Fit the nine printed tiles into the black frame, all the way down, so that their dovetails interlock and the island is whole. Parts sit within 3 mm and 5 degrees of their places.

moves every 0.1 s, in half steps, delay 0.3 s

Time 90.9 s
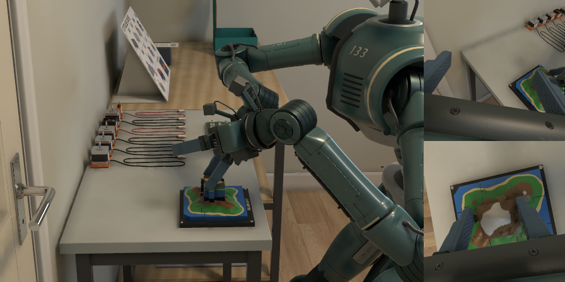C520 R497649588448585498497501600057e514601662 L492606534427539557564509576110e585633478

R500512500
R500512500
R500512500
R502510501
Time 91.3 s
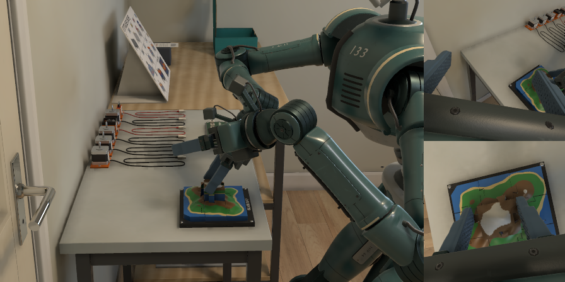C520 R497651588448585498498501600057e514602662 L492606534427539557564509576110e585633478

R502512501
R500512500
R500512500
R501510498
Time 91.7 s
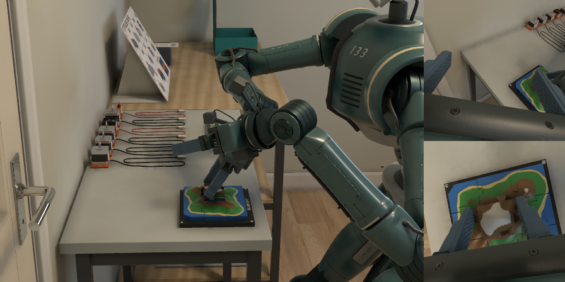C520 R497654588448585498498501600057e514603662 L492606534427539557564509576110e585633478

R501508498
hold
hold
R500502500500498500510
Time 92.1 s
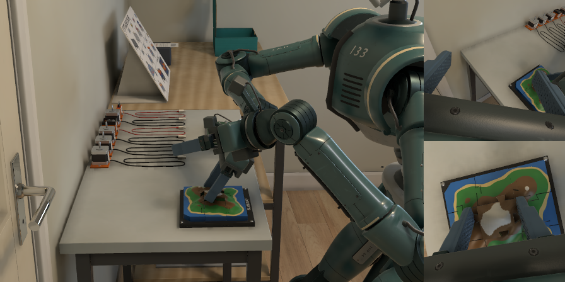C520 R497656588448585498498501600057e515605662 L492606534427539557564509576110e585633478

R500502500500498500508
hold
hold
R499500502
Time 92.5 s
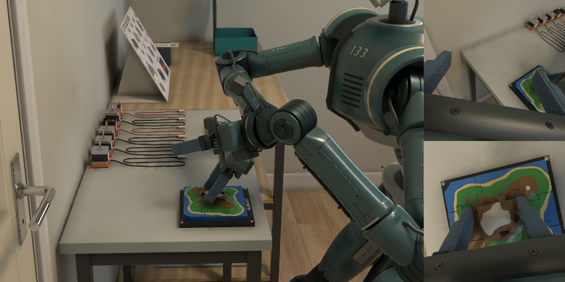C520 R497657587447585498497501600062e515605662 L492606534427539557564509576110e585633478

R499490502
R502480501
R508478502
R510486506
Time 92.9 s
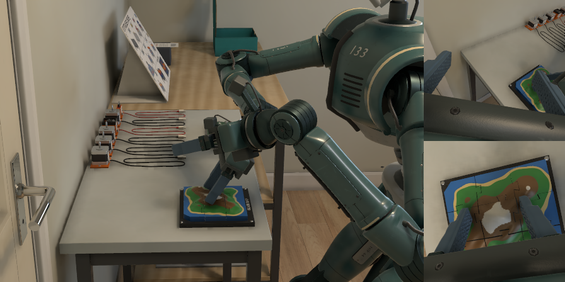C520 R497657588448585498497501600065e515605663 L492606534427539557564509576110e585633478

R506492506
R502498501
hold
R500500500500500500460
